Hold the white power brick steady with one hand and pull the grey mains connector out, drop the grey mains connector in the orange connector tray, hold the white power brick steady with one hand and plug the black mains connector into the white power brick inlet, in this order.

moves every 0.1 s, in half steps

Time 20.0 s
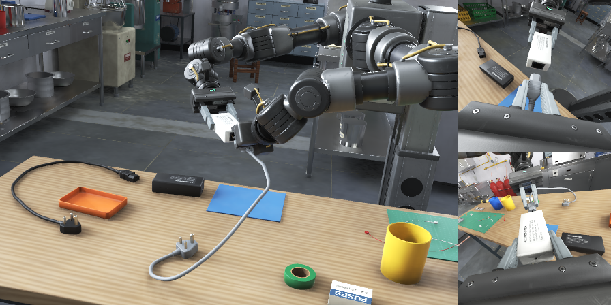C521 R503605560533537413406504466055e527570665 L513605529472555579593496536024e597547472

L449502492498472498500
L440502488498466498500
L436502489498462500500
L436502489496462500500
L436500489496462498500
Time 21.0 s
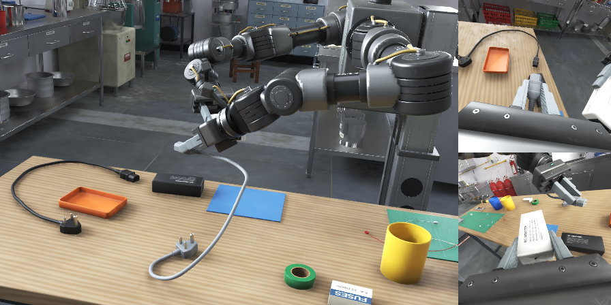C521 R503605560533537413406504466055e527570665 L480606523433559544552495585024e584550472

L440502486498464498500
L440502486498464498500
L440502486498462498500
L440502486498462498500
L440500486498464498500
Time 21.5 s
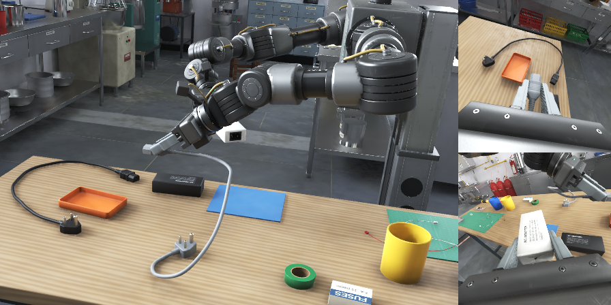C521 R503605560533537413406504466055e527570665 L463607519423561519520495598024e570551474

L440500486498464496500
L442500486500462496500
L444502488500462498500
L444502488498464498500e419494533
L444502486498464496500e416492539
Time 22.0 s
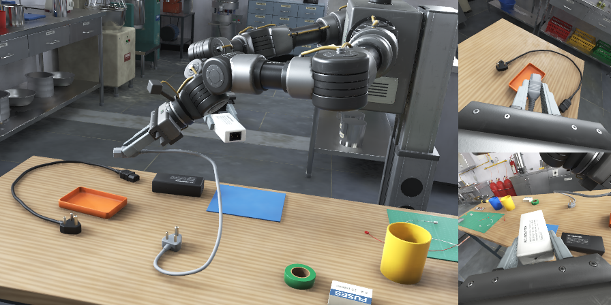C521 R503605560533537413406504466055e527570665 L448608515423563493487495599024e550552480

L444500486500462496500
L446508488500462496500
L448526488500466496500
L455550489500470498500
L469570493500478498500
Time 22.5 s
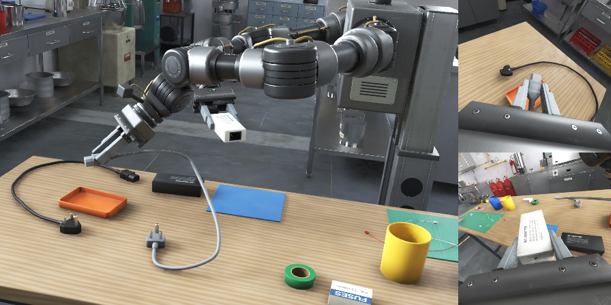C521 R503604560533537413406504466055e526570665 L433614511431565469456496590024e529553494

L485578496500488498500
L498572498
L502560500
L502534502
L502512502500500500500
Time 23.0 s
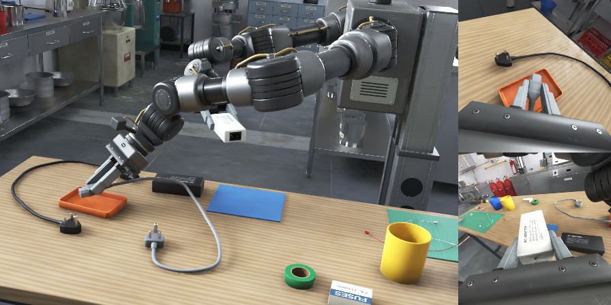C521 R503605560533537413406504466055e526570665 L431630511433566465451496587024e525561498

hold
hold
hold
hold
L502498500
hold
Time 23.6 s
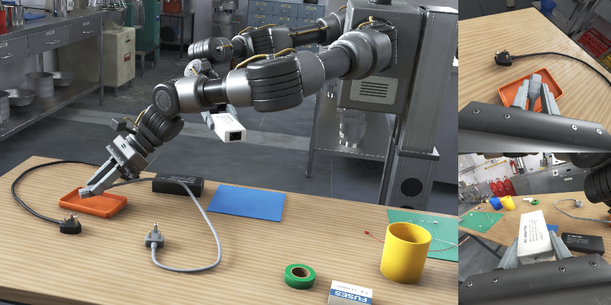C521 R503605560533537413406504466055e526570665 L431630511433566465451496587024e525561498

hold
L502498502
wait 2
L500510502
L498520502
L498524502
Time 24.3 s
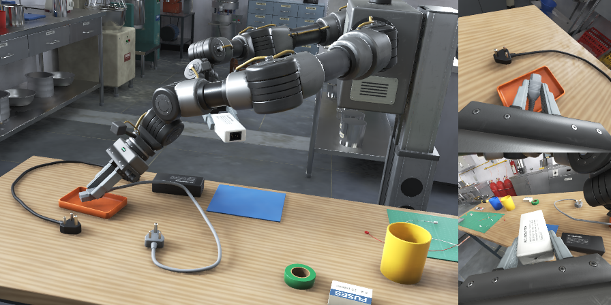C521 R503604560533537413406504466055e526570665 L431633511433566465451496587024e525562498

L498522502500500500517
L500512502
hold
hold
hold
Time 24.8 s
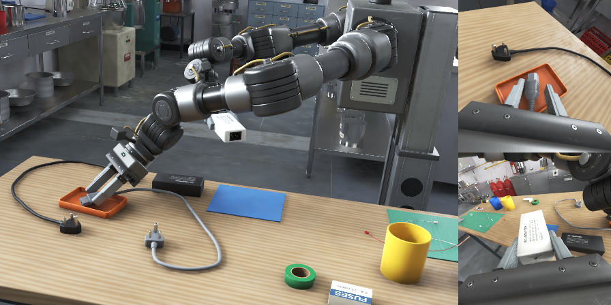C521 R503604560533537413406504466055e526570665 L431636511433566465451496587041e524563499

hold
L507472505
L513444511500502500506e508470485
L520426520502508498500e514462482
L524426532503516492500e514460482
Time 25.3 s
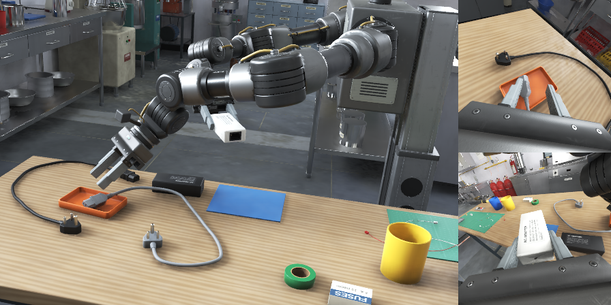C521 R503605560533537413406504466055e527570665 L433626513433566467453496588047e526558497

L520450538505524487500
L513482541504530485500
L508502539504532483500
L506504540504534483500
L508504539502534484500
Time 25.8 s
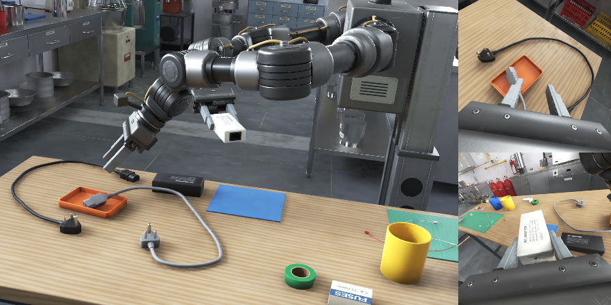C521 R503605560533537413406504466055e527570665 L437621524437577490481497598047e529554494

L511502541502534484500
L511502541500532482500
L511502541500532482500
L510504539500532484500
L512504539498532484500
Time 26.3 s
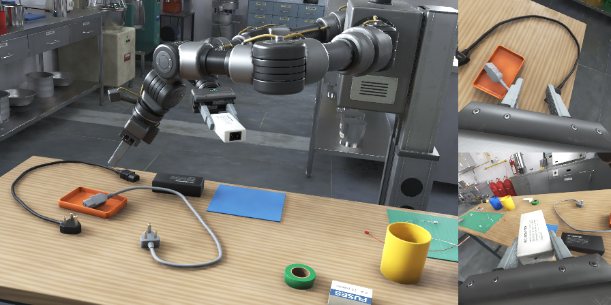C521 R503605560533537413406504466055e527570665 L440622535450586507511498599047e526552497

L512502537496534482500
L512502537496532484500
L512502537494532485500
L512504535492532485500
L512502535492532485500
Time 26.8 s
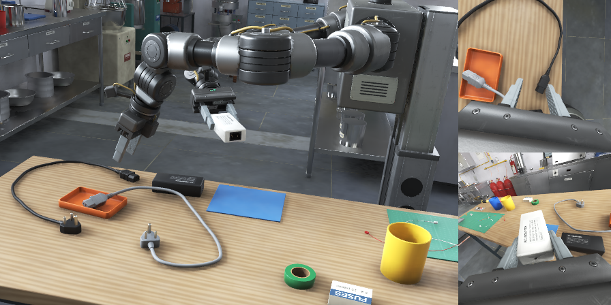C521 R503605560533537413406504466055e527570665 L443623544465592515538499593047e519550503

L512502535492532485500
L509502529493526489500
L506502521493520491500
L505500511
hold
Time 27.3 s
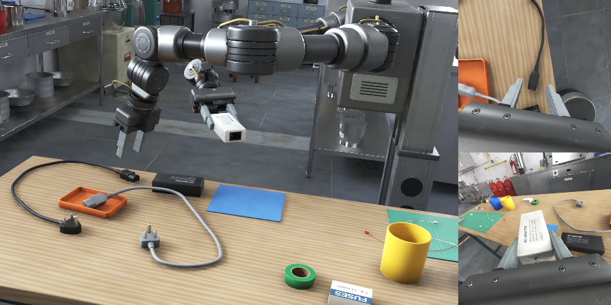C521 R503605560533536413406504466055e527570665 L445624550477596516557500582047e513547511

L502498500500500500500
hold
L500502500
L496524502
L495546507
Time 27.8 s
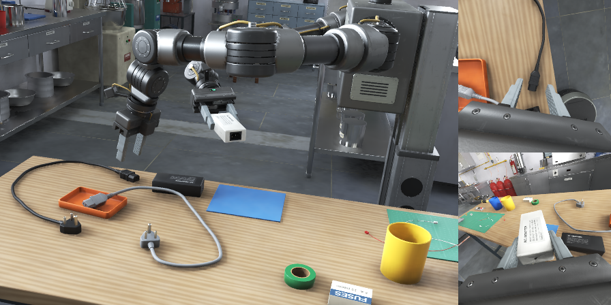C521 R503604560533537413406504466055e527570665 L444627551477596516557500582047e513548511

L493554507
L493550507
L494544505e493516511
L494536505
L496522504
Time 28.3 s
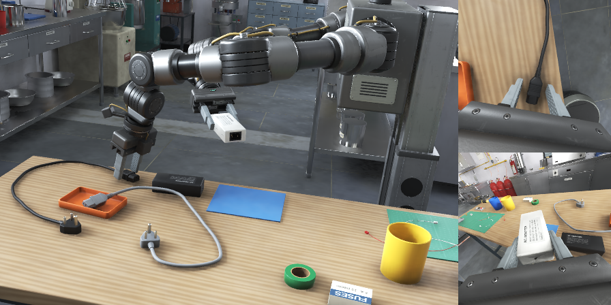C521 R503605560533537413406504466055e526570665 L442639552477596516557500582047e511554515

hold
hold
L502496500500502500460
L502498500500502500460
L500498500500500500460
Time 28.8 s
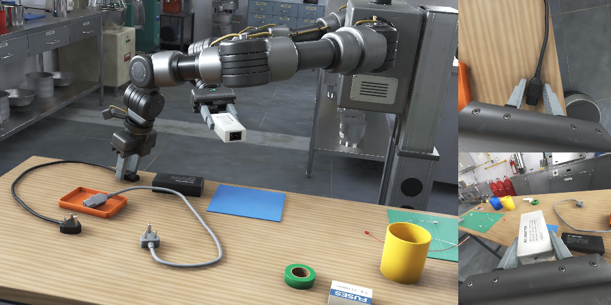C521 R503604560533537413406504466055e526570665 L442640552478596516557500582028e511555515

L500500500500500500465
hold
hold
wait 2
R492500503500512500500 L500472502
R483500506500522500500 L500440502500498500500
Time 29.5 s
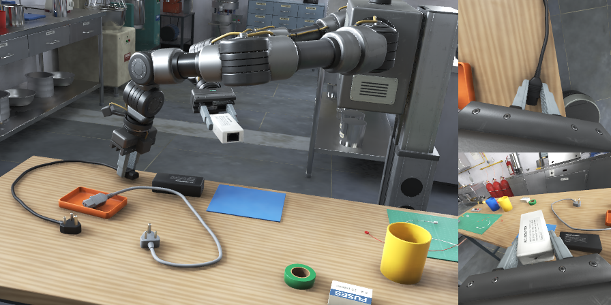C521 R502605560528537411404504472055e526572667 L442636552477596516557500582024e511554515

R475498511498530500500 L498414504500492500500
R471496511496536502500 L494404505500486500500
R469496511496538502500 L491420507500476500500
R467498514498540500500 L487440509500468500500
R467500514498538500500 L485464510498464498500e487472526
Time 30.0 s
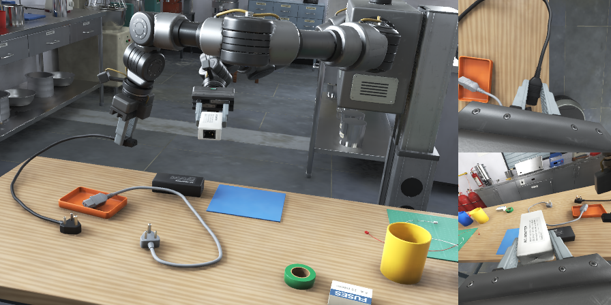C521 R493605563496537407400503506055e528586679 L440616553475596511539499592024e510544516

R467500514498538500500 L483478508498464498500e485472530
R469500513498538500500 L483482510498464500500e487470530
R469500513498538502500 L485484510500464500500e487476530
R469500513498538502500 L487484509500464500500e487476532
R469500513498538502500 L487484507500464500500e488474534
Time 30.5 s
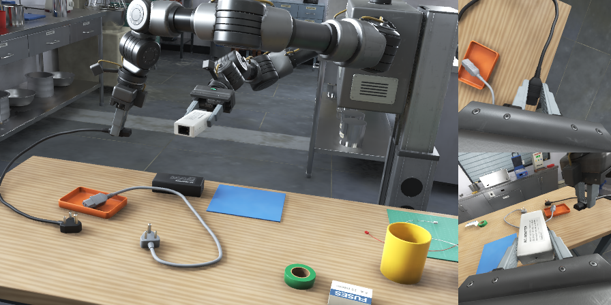C521 R484605567463536414409502541055e532596683 L436612556474596502506500600024e506537524

R470500515498538502500 L485482508498464500500e488472538
R471500515500538502500 L485482510498464500500e486476542
R472500517500538502500 L487482509498464500500e486484542
R472498517500538502500 L489484509500466500500e486486542
R471500515500538502500 L493486511500466500500e490482539
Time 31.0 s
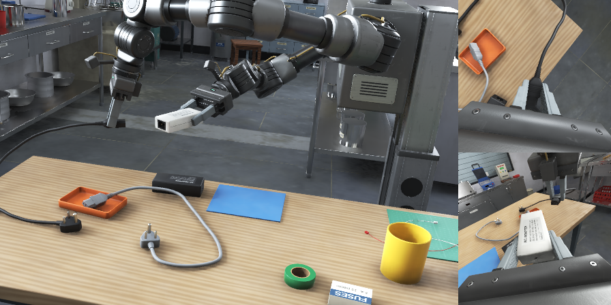C521 R476606571434536434429501571055e536601681 L432608558475597493473500596024e503531535

R471500515500538502500 L502486514500468500500e494480533
R472500517500538504500 L522492518498478500500e501480512
R474498517500536504500 L541498522498488500500e507482491
R479498514500532504500 L547500523500494500500e510482483
R485496510500524502500 L542502519e511480487
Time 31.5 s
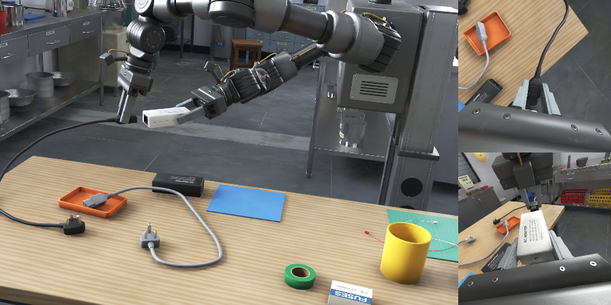C521 R469606576416535458456500590055e535598674 L439607563476596489459500591024e503526537

R490498505500514502500 L527502511
L511500505
hold
hold
hold
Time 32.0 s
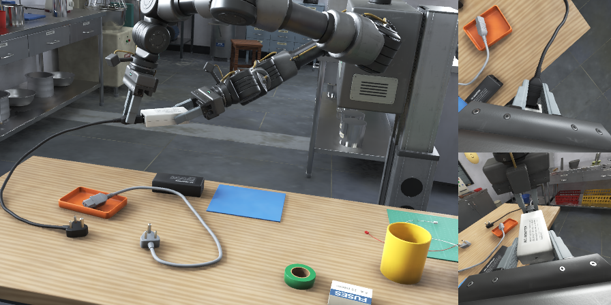C521 R468606576414535462459500591055e535597672 L442607564476597489459500591024e504524536

hold
R504496498
hold
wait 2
L504498504
L507498505500502498500
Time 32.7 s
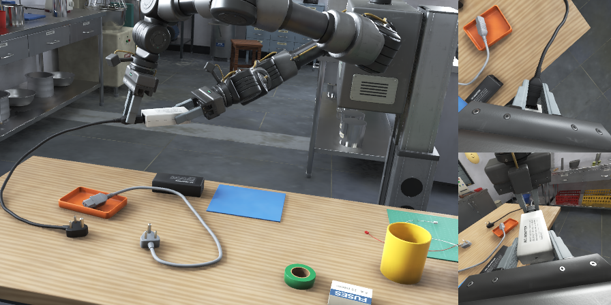C521 R468606576414535462459500591055e535596671 L442607564476597489459500591024e504524536

L509498505
L511498505
L513498505
L511498505
hold
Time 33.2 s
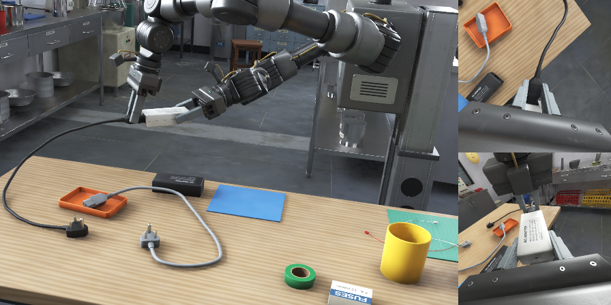C521 R468606576414535462459500591055e535596672 L444607565477597489460501592024e505524535

hold
hold
R496498498 L511498505
L517498508
R492498497 L521498510502500498500
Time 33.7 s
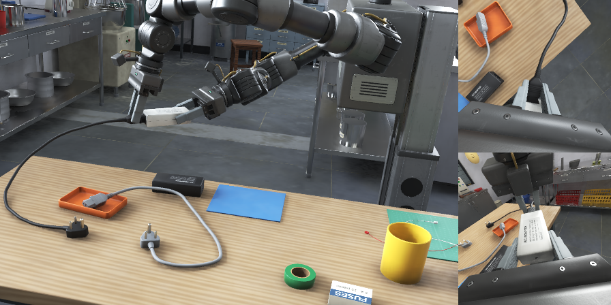C521 R469606576414535462459500591055e535596672 L445607566476596489460501591024e505524534

R487498495 L521498510
R483498494 L524500514
R477498494 L526500515
R475498493 L526500517
R477500494 L526500515
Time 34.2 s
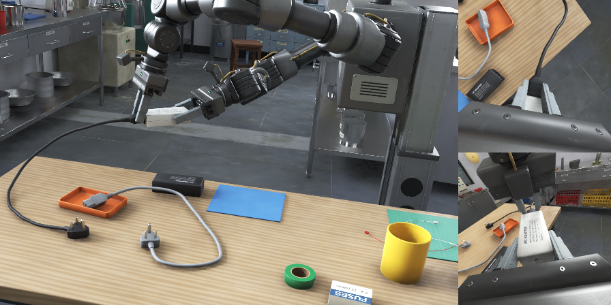C521 R468606575414535462459500591055e535596670 L447607566475596489459500591025e506524533

hold
hold
R488498499 L511500511
R496500502 L503500508
R500500504 L496500502
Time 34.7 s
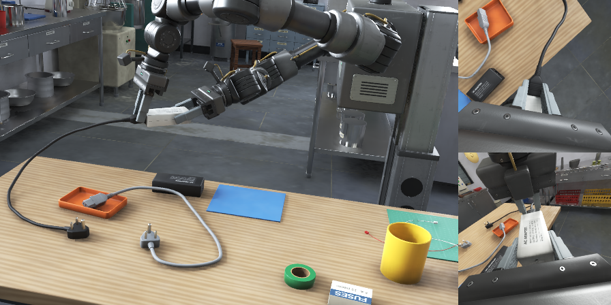C521 R468606576414535462459500591055e535596671 L448607567476596489460500591024e505524533

R507498505 L490500497
L489498495
R510498503 L489498493
hold
hold
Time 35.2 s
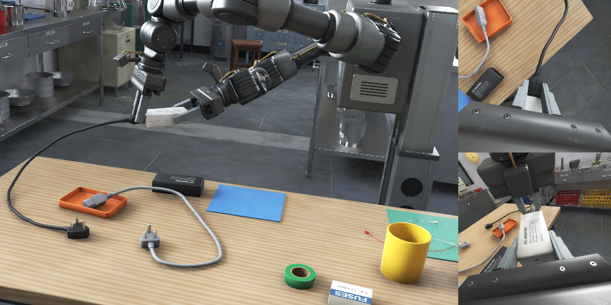C521 R467606576414535462459500591055e535596671 L447607567478597490460500592024e505524534

R512496503 L493498495498500504540
R510496501 L496498496498500504540
R508496501 L500498498500500502540
L506498503500500500528
L523500512
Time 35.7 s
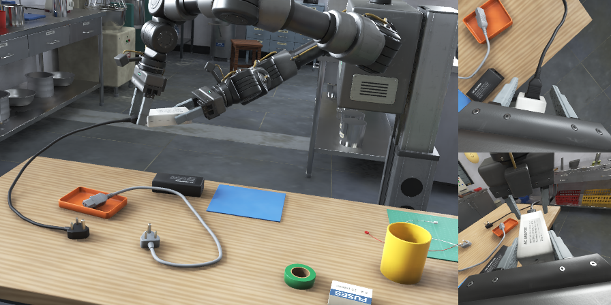C521 R468606576414535462459500591055e535596671 L447607567477597490460500592069e505524534

L544502519e509480493
L553500522e511472495
L551500521e508480497
L532500513500500500500
hold
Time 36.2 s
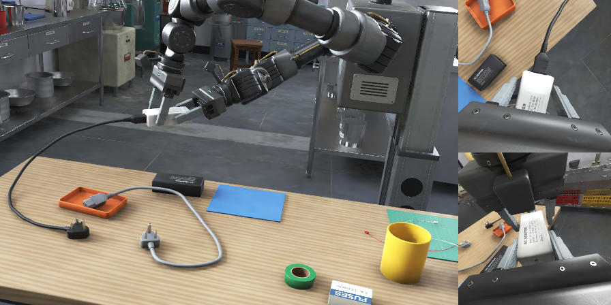C521 R468606576414535462459500591055e535596671 L458607571476597490460500592069e507520532

L500500500500500500500
L500500500500500500460
L502500500500500500460
L502498500500500500460
hold
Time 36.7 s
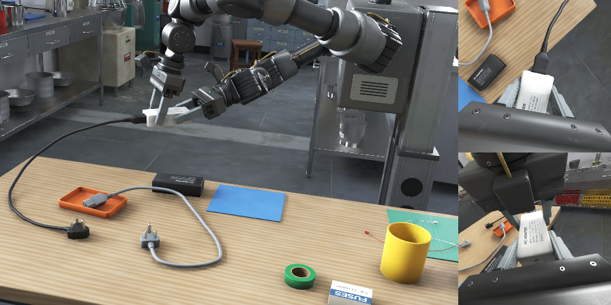C521 R468606576414535462459500591055e535596671 L458607571477597490460500592056e507520532

L500498500500500500460
L500500500500500500490
L500500500500500500490
L502498500500500500490
L502498500
hold
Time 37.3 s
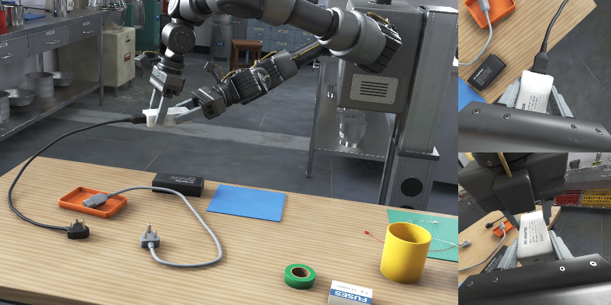C521 R468606576414535462459500591055e535596671 L458607571477597490460500591055e507520532

hold
hold
hold
R500498502498500500525
hold
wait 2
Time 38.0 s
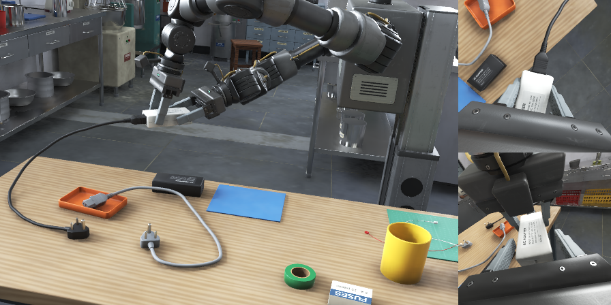C521 R468606576414534461459500591080e535596672 L458608571477597490460500592055e507520532

hold
hold
R511496505
R528488513
R544482519
R555478526
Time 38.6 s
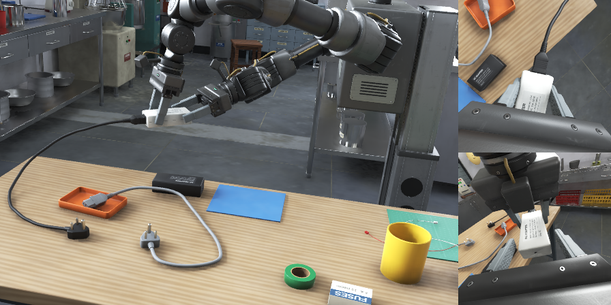C521 R473604578414534461459500591080e534596675 L458608571477597490460500592055e507520532

R559476528 L491498493498506500500
R559474528 L471504477498514500500
R555478524 L451508457500522502500
R544482519 L435512443500530502500
R530488513 L429516437500534502500
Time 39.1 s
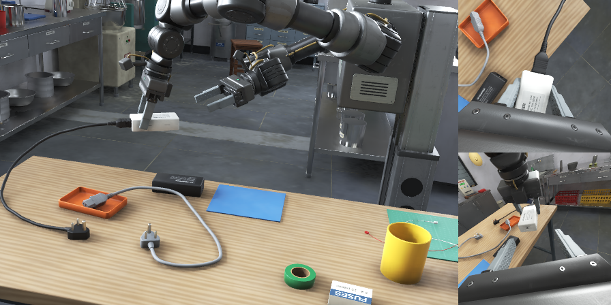C521 R488598585414534461459500591080e530591682 L448610563475597493475500597055e508523529

R513494507 L427520436500536502500
L429530441500534502500e493542491
L436546449500530502500e488554499
L453568459500522502500e486566502
L475584477500512502500
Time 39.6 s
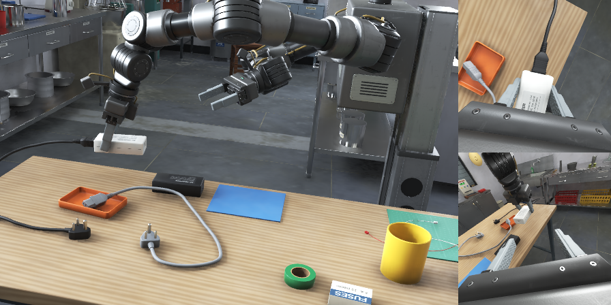C521 R489598586414534461459500591080e529591683 L431621549473596502503499600055e505536528

L493580493
L500560502
L502540504
L502530502
L502522502500500500517
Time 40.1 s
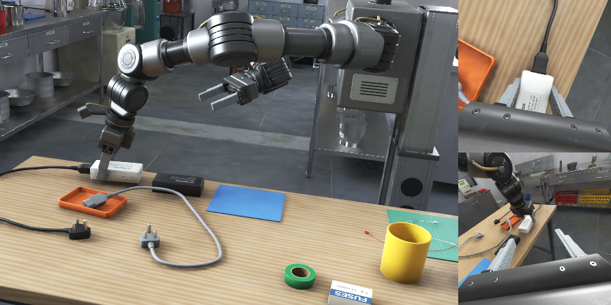C521 R490597586414534461459500591080e529591683 L430637548472596502505499600055e503546529

hold
hold
hold
hold
hold
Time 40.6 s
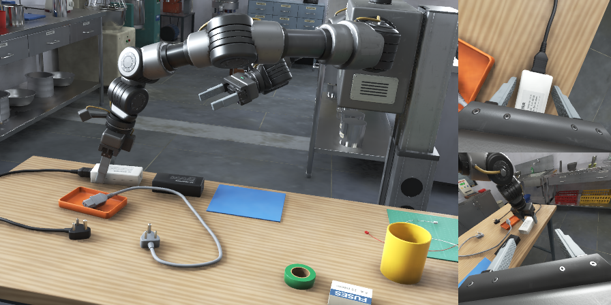C521 R490597586414534461459500591080e529591683 L430638548472596502505499600072e503547529

hold
hold
hold
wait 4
L504476500
L508448499
